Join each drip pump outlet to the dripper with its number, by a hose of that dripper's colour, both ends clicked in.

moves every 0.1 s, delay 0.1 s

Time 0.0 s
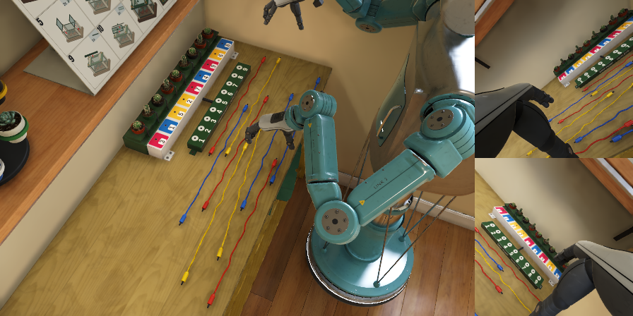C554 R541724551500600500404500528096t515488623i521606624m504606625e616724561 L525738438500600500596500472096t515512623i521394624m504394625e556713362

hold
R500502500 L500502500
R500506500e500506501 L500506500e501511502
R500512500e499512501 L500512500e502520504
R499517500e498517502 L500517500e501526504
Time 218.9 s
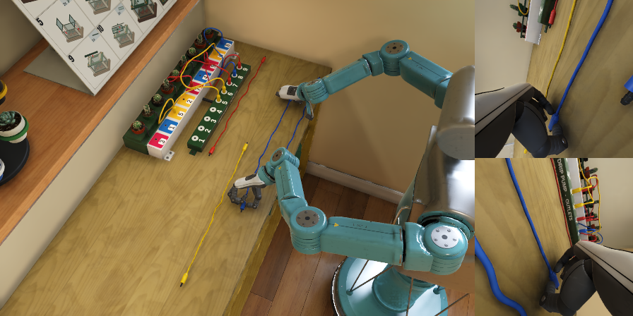C554 R554808545521584550408500538011t518528606i518566607m507543574e634742529 L506808424485584448596500472011t517472606i518435607m507457574e546745373

Li500499501
Rt500502500i500498500 Lt501497500i500502501
Rt500505500i500495500 L500503500499500500500t500495500i500504501
hold
Lt500497500i500505500
Ri500496501 L502503499i501505500
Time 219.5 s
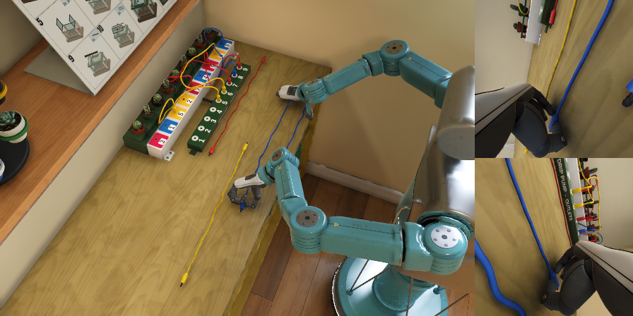C554 R554808545521584550408499538006t517532606i518563607m507543574e634742529 L505807425484584448596501472006t517468606i518437608m507457574e546745373

Ri500496501 Lt501499500
Rt500502500i500496500 Lt500498500i500504500
Rt500503500i500495500 Lt500500499i500502499
Rt501502499i501497499 Lt501492495i501509495m500500498
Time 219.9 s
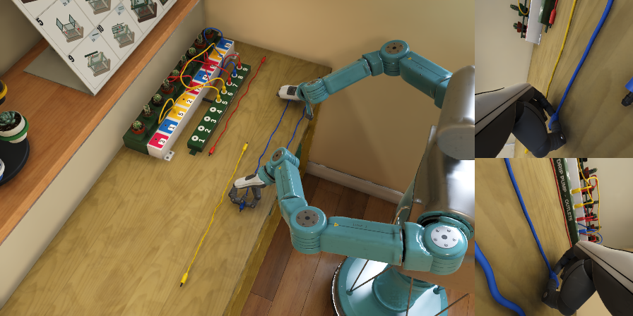C554 R554807545520584550408499538003t517534606i518560608m507543574e634742529 L505807425484584448596501472003t517466606i518440607m507457574e546745373

Rt501509495i502490495m500500497 Lt502485491i503515491m500500497
Rt502516490i503484490 Lt503483490i504517490m500500497
Rt502518489i504482488m500500497 Lt503482490i504518490m500500497
Rt502519489i503481488m500500497 Lm500500497
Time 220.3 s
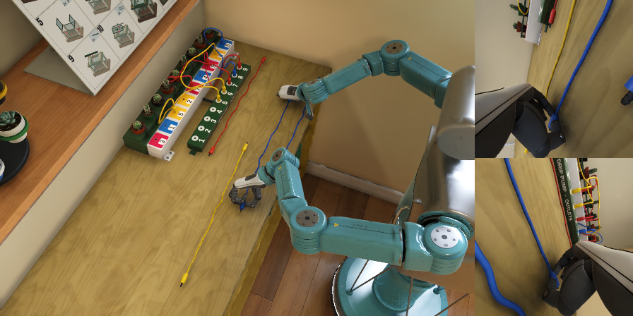C554 R554807545520584550408499538001t518535606i519559607m507543572e634742529 L505808424484584448596501472001t518465605i519441607m507457571e546745373

Ri503481488m500500497 Lm500500497
Rm500500497 Li504518489m500500497
Rm500500497
Lm500500497
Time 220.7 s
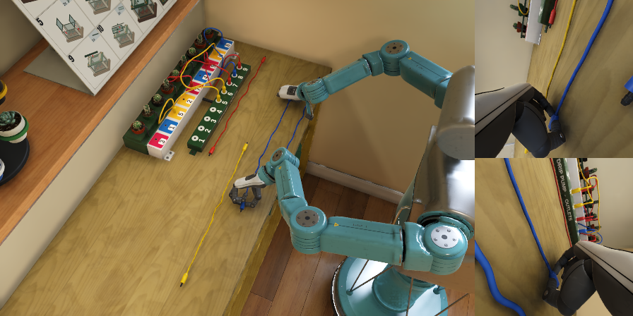C554 R554807545520584550408499538000t518535606i519558608m507543569e634742529 L505808425485584448596500472001t518465606i518441607m507457567e546745373

Rm500500497
R501501500 L501502500
R500495499m500500497 L501499501m500499498
R500487497 L502494502
